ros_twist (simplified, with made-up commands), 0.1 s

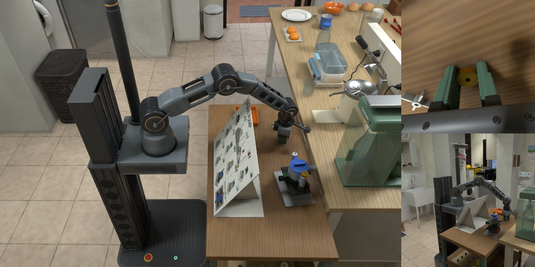R 621 114 896, 1 0 -100, -24 -97 -1, 27. Base. Camera 301 -969 1964, -4 72 -69, 100 2 -4

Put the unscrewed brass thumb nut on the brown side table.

twist: {linear: {x: 0.000, y: 0.000, z: 0.000}, angular: {x: 0.00, y: 0.00, z: 0.00}}
gripper: {position: 0.038}
cmd_vel: {linear: {x: 0.000, y: 0.000}, angular: {z: 0.00}}
